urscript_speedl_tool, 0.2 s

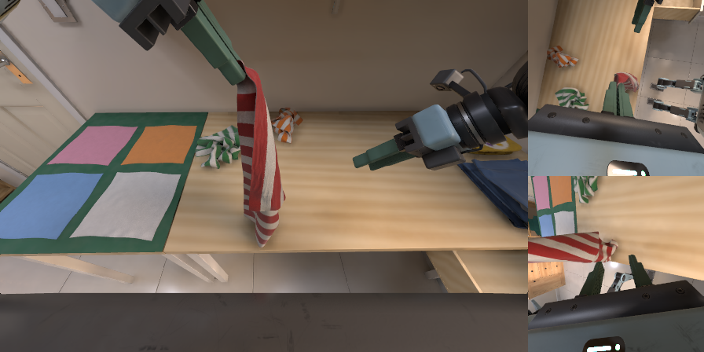R 199 245 228, -53 82 24, 84 46 28, 45. L -36 85 230, 49 84 22, 0 25 -97, 2. Base. Head 0 52. Camera 1306, 0 78 62, 100 0 0

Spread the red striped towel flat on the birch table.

speedl(in_tool([-0.006, 0.001, 0.024, 0.31, 0.34, -0.55]), a=5) # right
rq_move(151) # right
speedl(in_tool([0.000, 0.000, 0.000, 0.00, 0.00, 0.00]), a=5) # left
rq_move(249) # left
set_base([0.000, 0.000, 0.00])
set_head([0.00, 0.00])
